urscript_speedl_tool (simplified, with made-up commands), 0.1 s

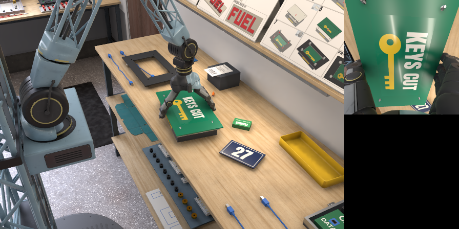R 46 818 1202, 6 100 2, 96 -7 27, 152, tips 0 -105 168, 30 102 171, 0 102 170, -30 102 171. Camera 869, -1 57 82, 100 2 0

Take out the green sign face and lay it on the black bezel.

speedl(in_tool([-0.001, 0.006, -0.023, 0.00, 0.00, 0.00]), a=5)
rq_move(0)
set_thumb([0.000, 0.000, 0.000])
set_index([0.000, -0.014, 0.007])
set_middle([0.000, 0.000, 0.000])
set_ring([0.000, -0.013, 0.006])
